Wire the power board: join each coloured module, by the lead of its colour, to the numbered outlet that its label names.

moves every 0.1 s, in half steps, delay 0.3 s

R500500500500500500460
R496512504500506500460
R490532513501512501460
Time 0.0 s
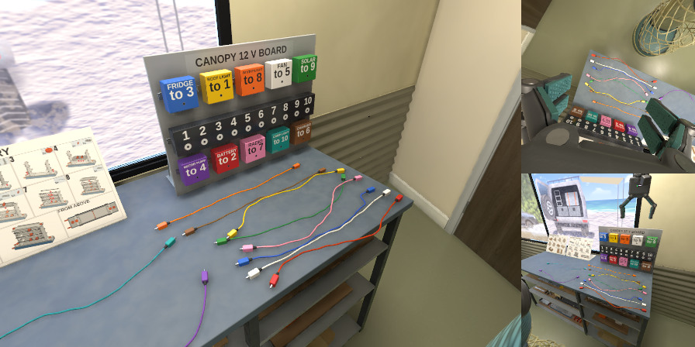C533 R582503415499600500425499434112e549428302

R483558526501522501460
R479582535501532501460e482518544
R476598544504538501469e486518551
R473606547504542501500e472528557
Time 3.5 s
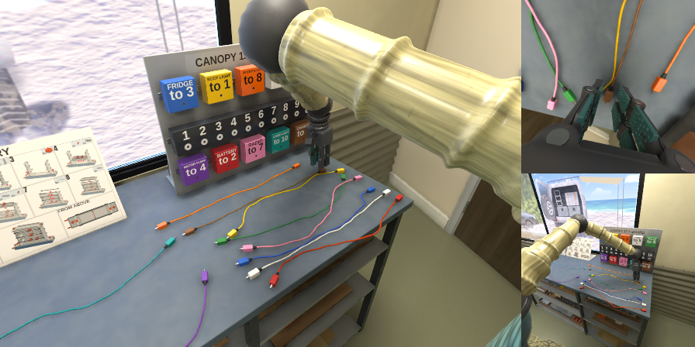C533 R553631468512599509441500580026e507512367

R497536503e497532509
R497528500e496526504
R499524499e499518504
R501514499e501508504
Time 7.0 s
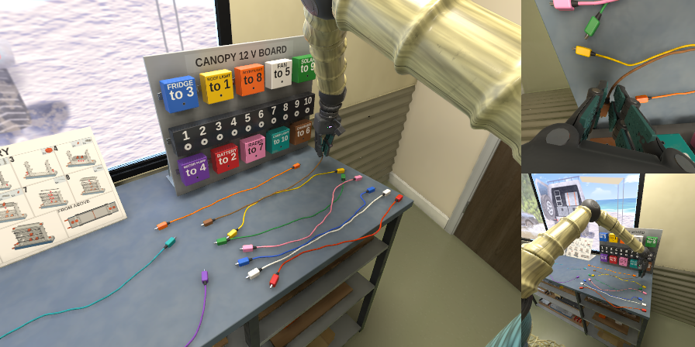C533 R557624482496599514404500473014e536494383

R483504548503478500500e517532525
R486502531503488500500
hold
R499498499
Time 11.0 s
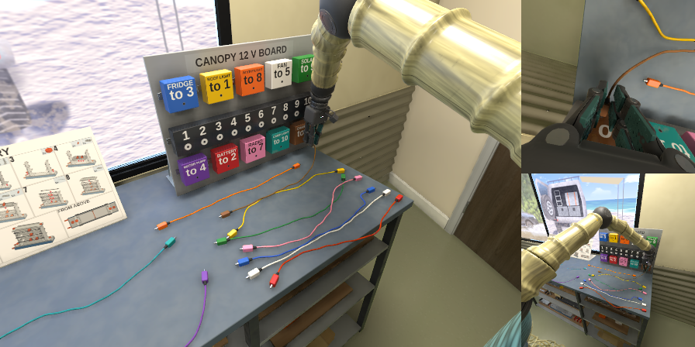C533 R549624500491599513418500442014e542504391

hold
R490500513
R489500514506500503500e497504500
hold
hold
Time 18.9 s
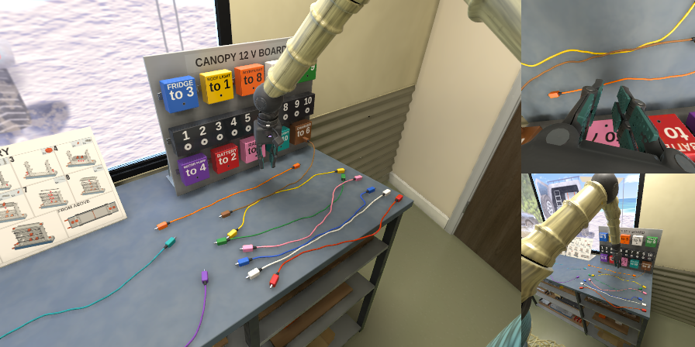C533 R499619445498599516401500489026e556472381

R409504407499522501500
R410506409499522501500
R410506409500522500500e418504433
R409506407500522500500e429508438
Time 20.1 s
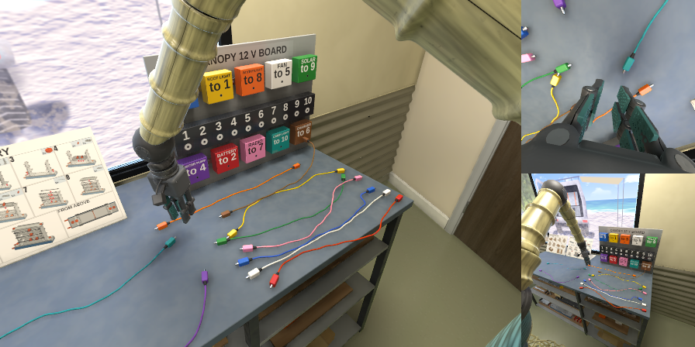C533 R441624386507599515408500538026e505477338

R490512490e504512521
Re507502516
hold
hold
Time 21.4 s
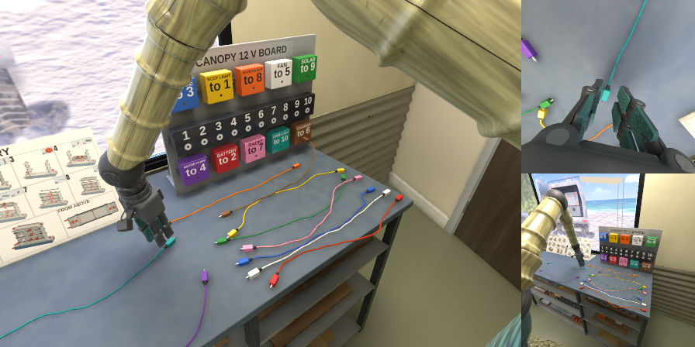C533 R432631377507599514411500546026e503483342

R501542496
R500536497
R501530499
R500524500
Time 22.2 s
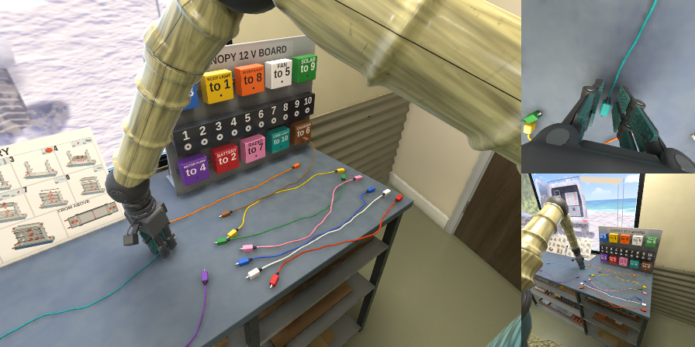C533 R433642377507599514411500545026e499490343

R500504500
R500506500
R500506500
hold
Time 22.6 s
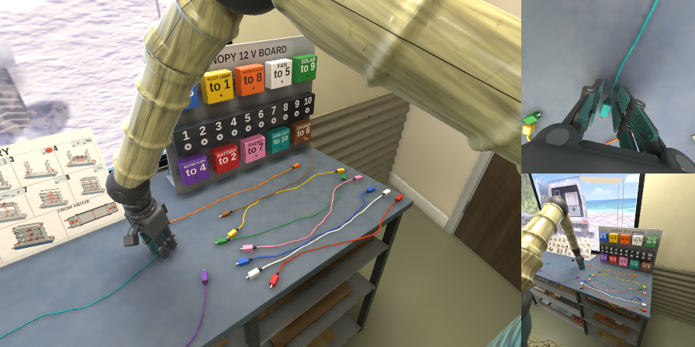C533 R433642377507599514411500545026e499490343

hold
R500504500
R500502500501500499474
hold
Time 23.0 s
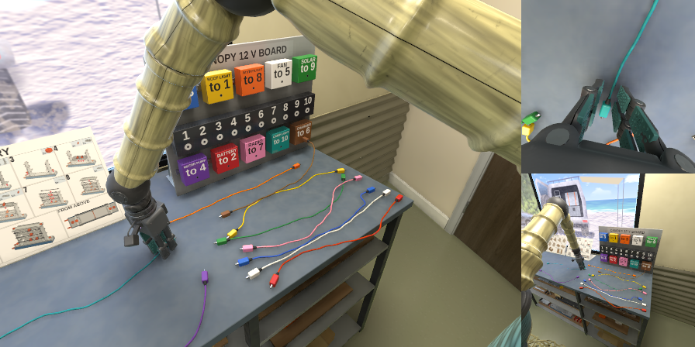C533 R433642377507599513411500545026e499491343

R500502500501500501500
hold
hold
hold
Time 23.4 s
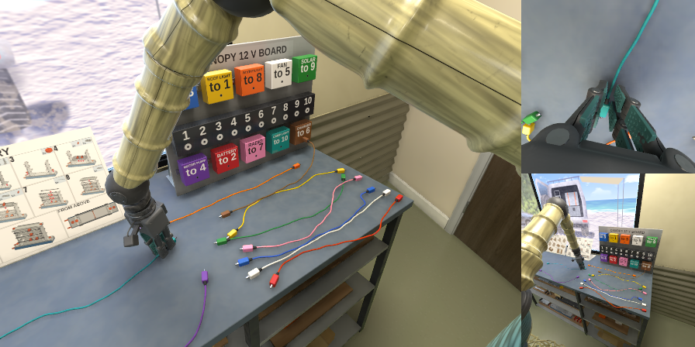C533 R433642377507599514411500545014e499491343

R500476500500496500500
R501448501500490500500e525462506
R510416510500482500500e545440514
R526400522500476500500e560428519
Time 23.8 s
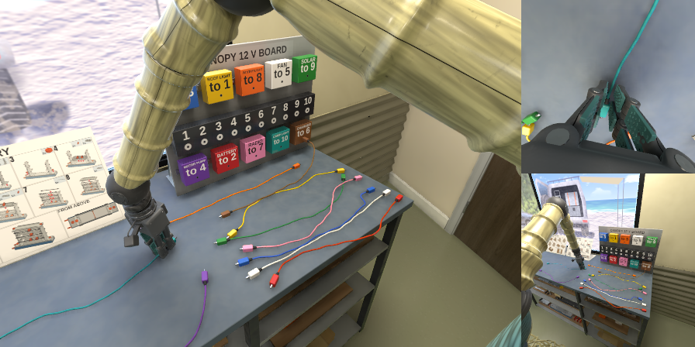C533 R433640377507599514410500544014e499489342

R548408542500472500500e575428535
R570428563499468499500e585440550
R584460577499470499500e585460562
R591486584501474499500e581478566
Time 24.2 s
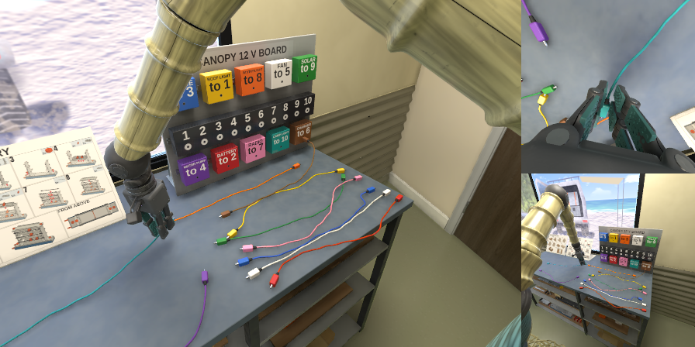C533 R438621382504599516404499528014e512475346

R594502584501476499500
R594506584501476499500
R594508584501476499500e581500566
R594508587500476500500
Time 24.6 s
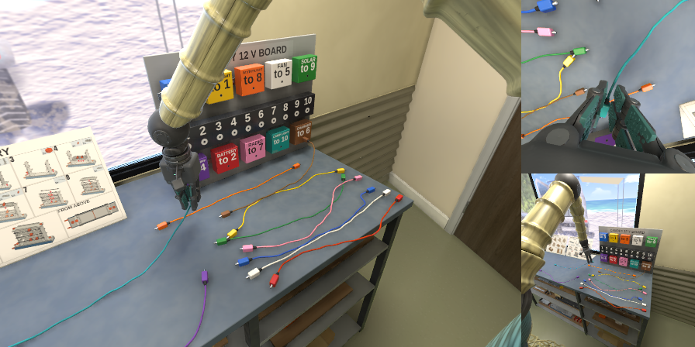C533 R457616399501599516400500507014e530468360

R594508587500478500500
R595508586501478499500
R594506584501476499500e596516559
R594506584501476499500e604522560
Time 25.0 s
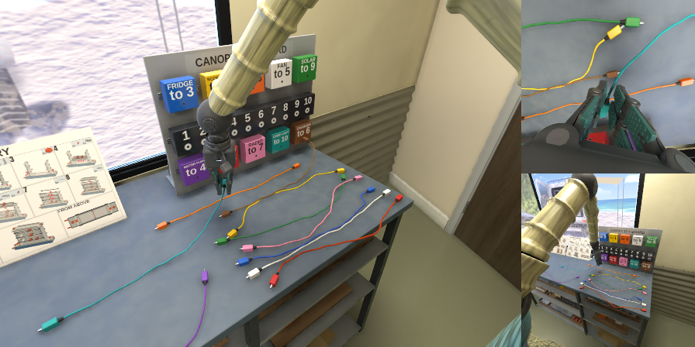C533 R477618418498599515401499489014e549469375

R595508586501478499500e604526555
R595508586501478499500
R594506584500478500500
R592506583500476500500e608538542
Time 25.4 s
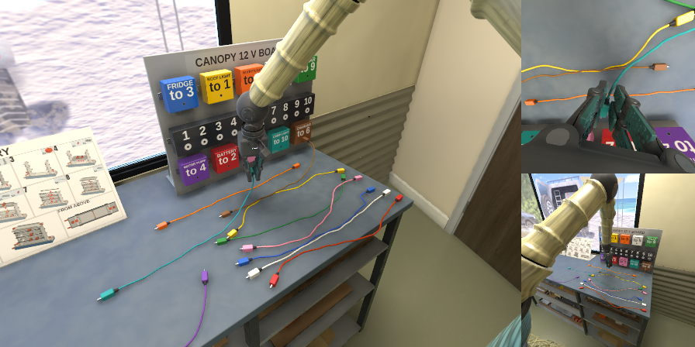C533 R498620436496599515404500472014e571474387

R592508583501476499500e605544536
R588508584501478499500e596546531
R577510587501480499500e582552528
R563510587501482499500e564556527
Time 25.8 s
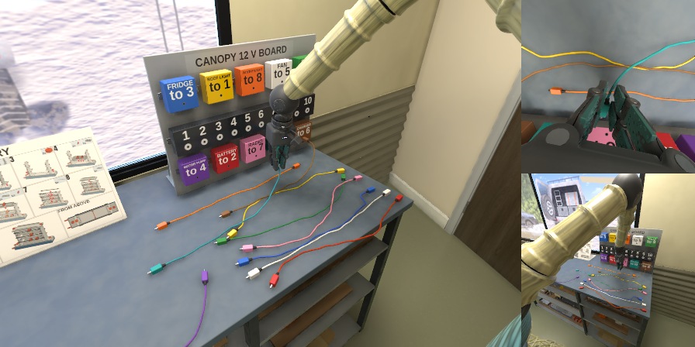C533 R518621455493599513411500455014e594482396

R536512578501488499500
R509510562503492500500
R496506535
hold
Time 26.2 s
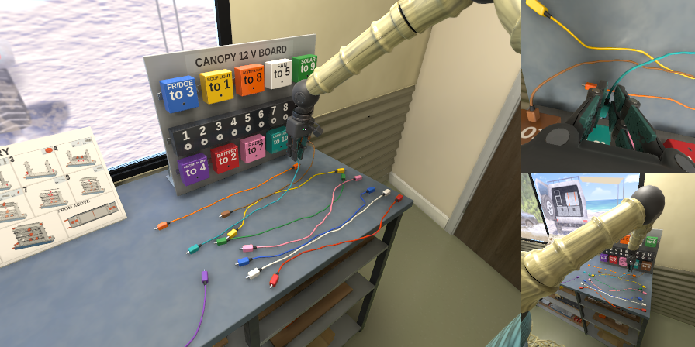C533 R531624473491599512417500444014e608494402

hold
R500498497500500500500
hold
R497500500
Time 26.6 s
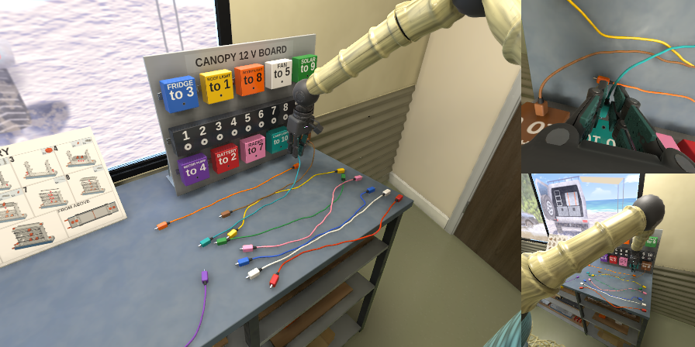C533 R531625478491599513418500442014e607497403

hold
hold
hold
hold
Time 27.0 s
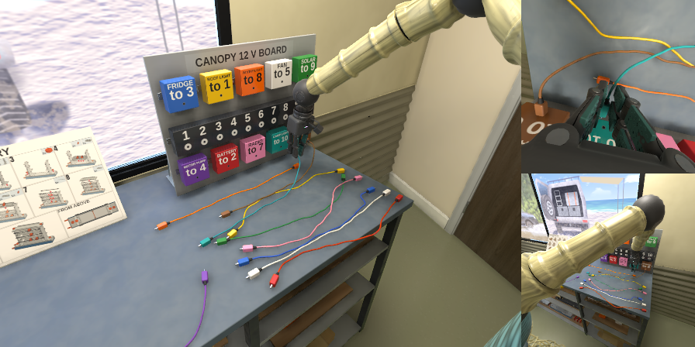C533 R531625478491599513418500442014e607497403

hold
hold
R497498497
hold
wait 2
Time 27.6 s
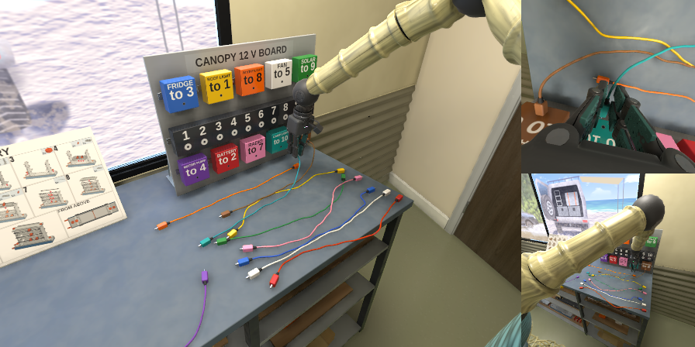C533 R530625478491599513418500442014e607497403

R487500504
R476500510
R470500513
R475500514501500501500
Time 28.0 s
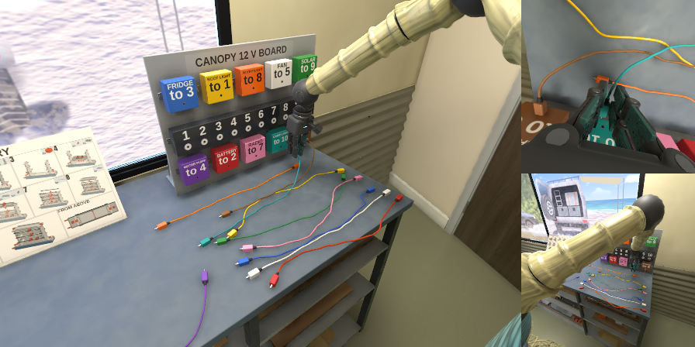C533 R529625478491599513418500442014e606497404

R483500514503500503500
R489498514
R486498520504500501500
R482500524
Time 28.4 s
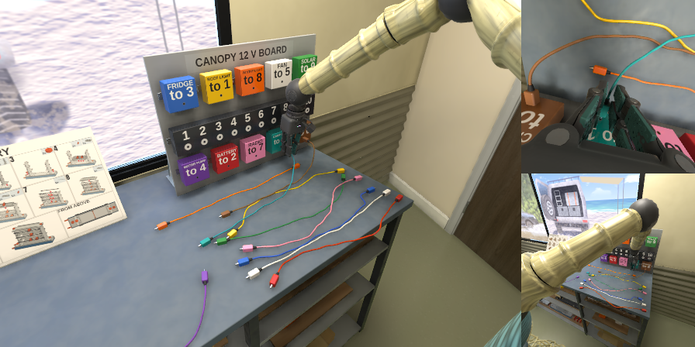C533 R525625481491599513418500442014e602500405

R479502527506500503500
R479502530
R478502528e496514504
Re499512504
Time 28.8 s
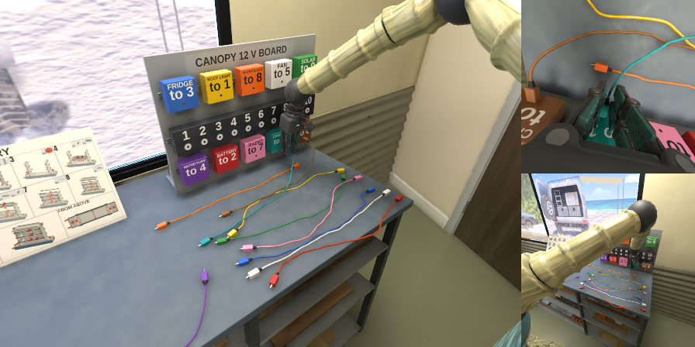C533 R524625482491599513418500442014e600501405

hold
hold
R490500510504500504500
R499498499501500501500
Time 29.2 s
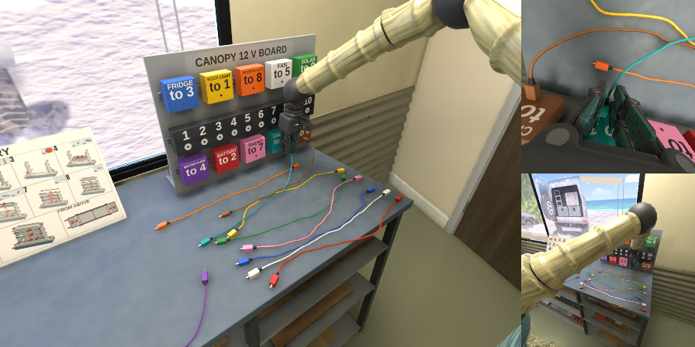C533 R523625483492599513419500442014e600503406

R501498496500500500500
R500498494
hold
R500498494
R501498496500500500512
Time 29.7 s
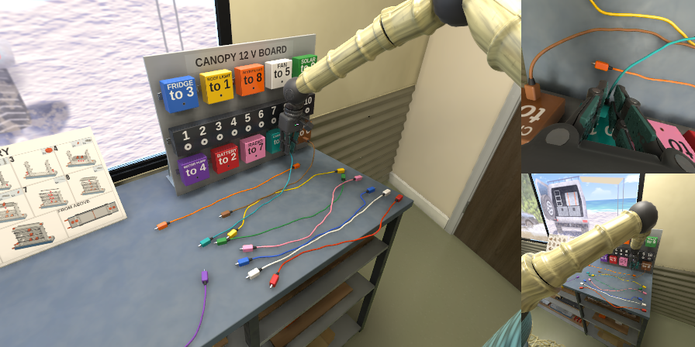C533 R523625483492599513418501442014e600501405

hold
hold
R499498499
R496500499500498500500
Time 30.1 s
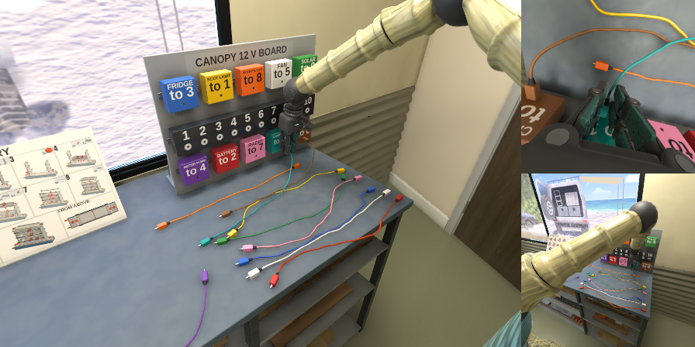C533 R524625483492599513418501442024e601501405

hold
hold
hold
R507478490500512500496
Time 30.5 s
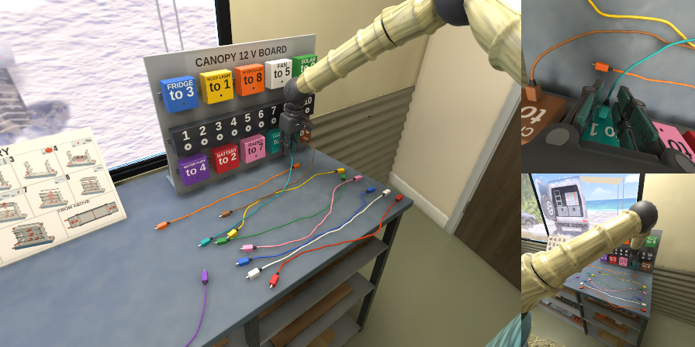C533 R524625482492599512419501442026e601501405

R517456480500524500500
R538442467501536501500
R563442459500546500500
R587446454499552501500e548420457
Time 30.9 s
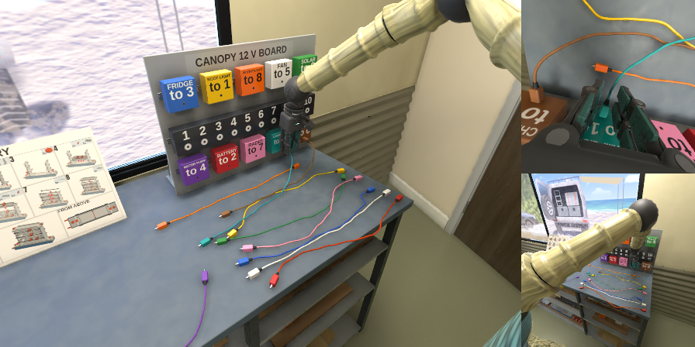C533 R525621481493599513414501449022e602496403

R602454454499556501500e552422453
R609458453499556499500e546424450
R606458453499556499500
R602462451499556499500
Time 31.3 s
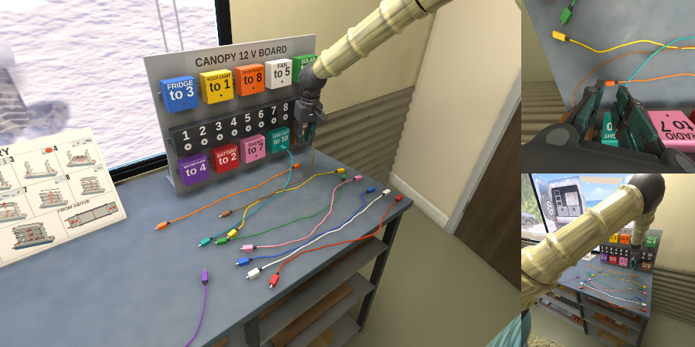C533 R543609472497599516401500484022e611479394

R596470454499556499500
R586484461499554499500e508454460
R573502468497554500500
R559524474497552500500
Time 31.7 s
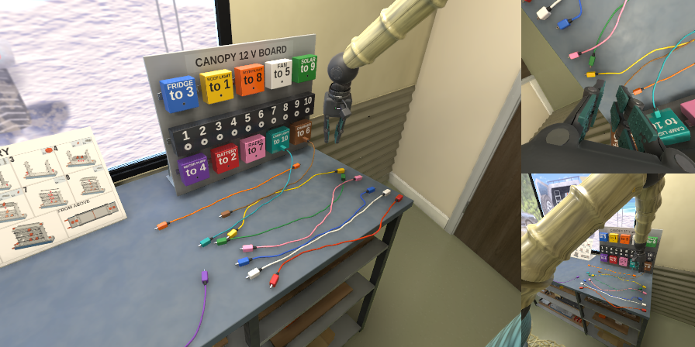C533 R565601462504599516403499525022e617463382

R547538479499550499500
R534554483499548499500
R524564487499548499500e446522523
R516578493499546499500e442536533
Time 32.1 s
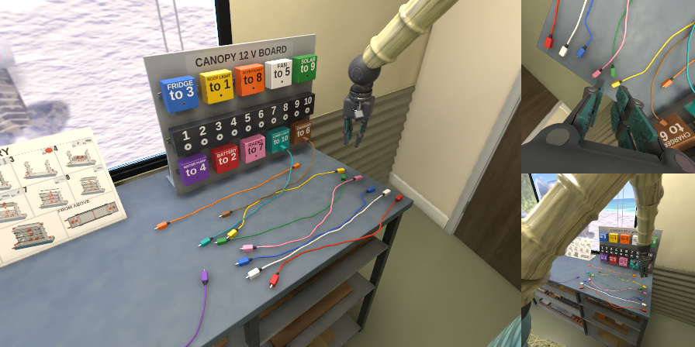C533 R579605456509599512420499561022e614459379

R507586496501544499500e439546539
R503580497501538499500e446548537
R500566497500532500500e458542531
R500536497500518500500
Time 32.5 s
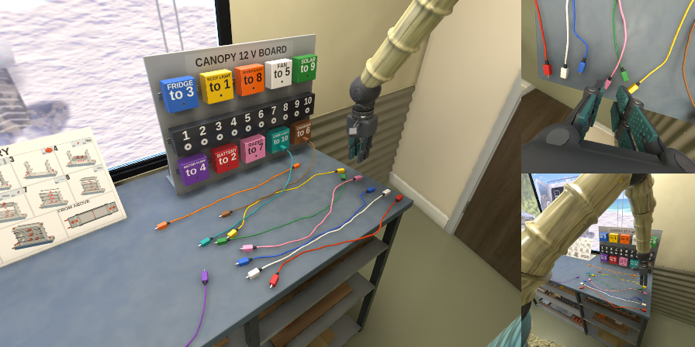C533 R583622454513599508446500584022e602466386

R499512499501506501500
R499500499
R500498497500500500500
hold
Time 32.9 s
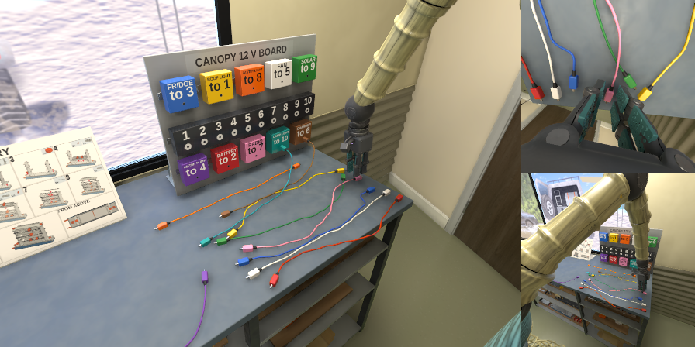C533 R583631454515599506460500592022e596472390

hold
R507516507500498500500
R516532513
R514540511
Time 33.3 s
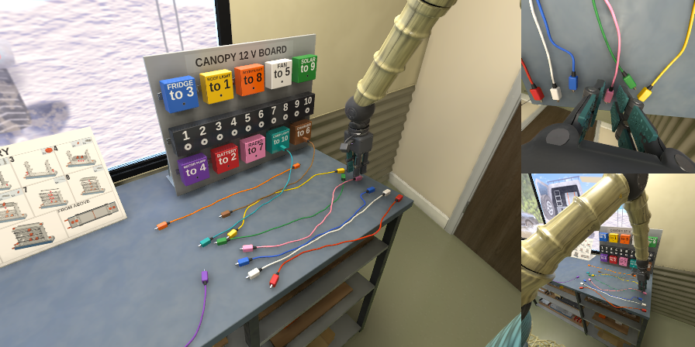C533 R583631454515599506460500592022e596472390

R504534507
R491522497
R483512492
R484510490
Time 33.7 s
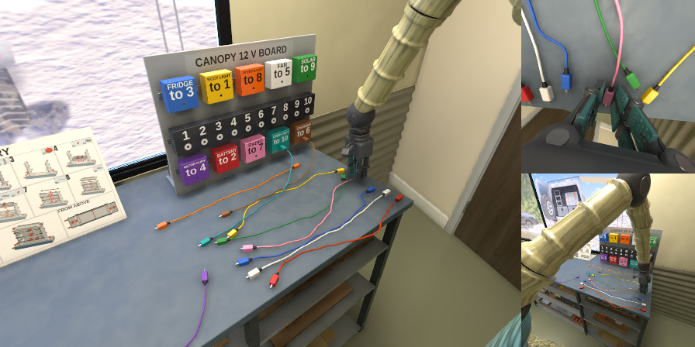C533 R585639457514599506459501591022e596478394

R493512493
hold
R499506499500498500478
hold
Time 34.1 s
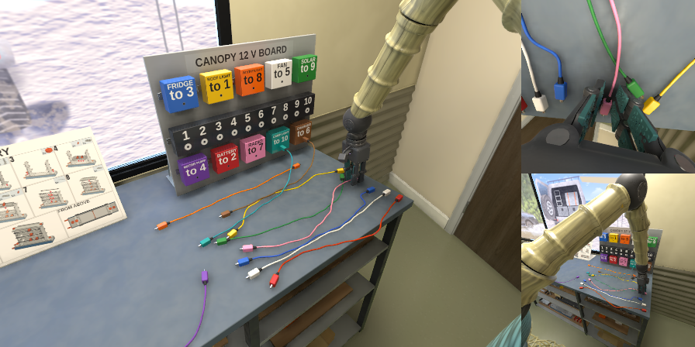C533 R583641455515599506459500591022e593480395

hold
R499506501
hold
hold
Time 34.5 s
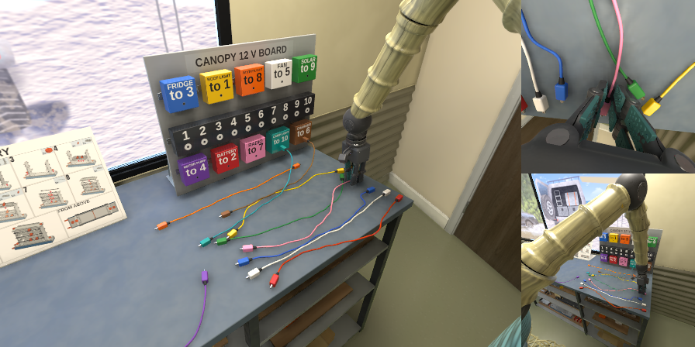C533 R583641455515599506458501591014e593480395

R499482501501492501500
R497452503501480501500e528464480
R496414501501468499500e546442464
R489388500501458499500
R479376502501450499500
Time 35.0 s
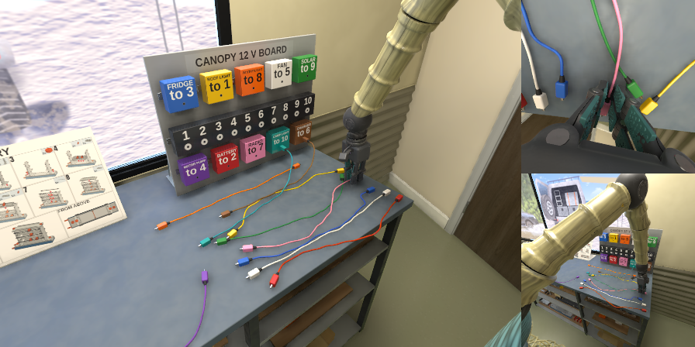C533 R583637456513599507452500588014e596476393

R470376507499446499500e569440450
R459382510499446499500e570456457
R446388514501444499500e562470466
R429398517501444499500
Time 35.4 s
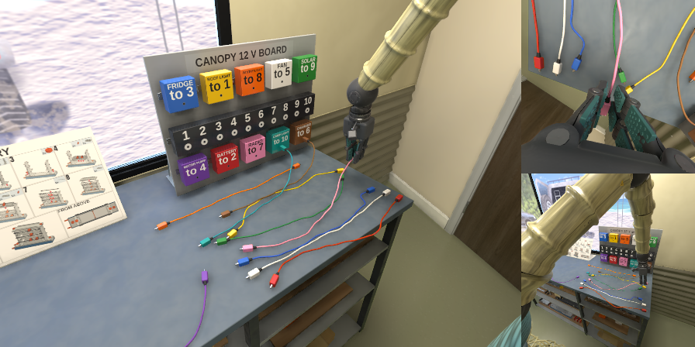C533 R578612456510599513424500565014e609462382

R412408520501444499500
R398426526500446500500e509510508
R391442527500448500500e496522521
R388458530500450500500e482530530
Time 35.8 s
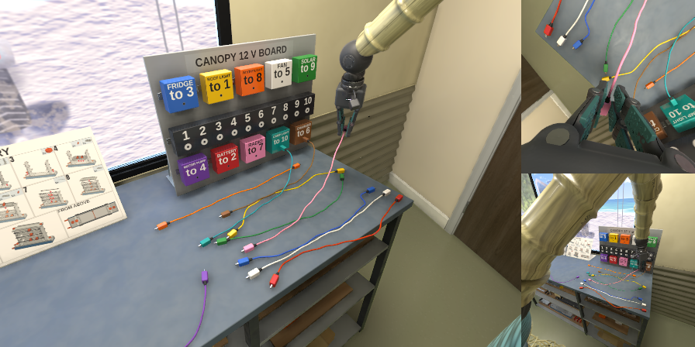C533 R564589460505599516404500528014e618457376

R387470529501448501500e472536534
R397490527501448501500e471542538
R412510526501450501500e473548541
R432536523501452501500e480556543
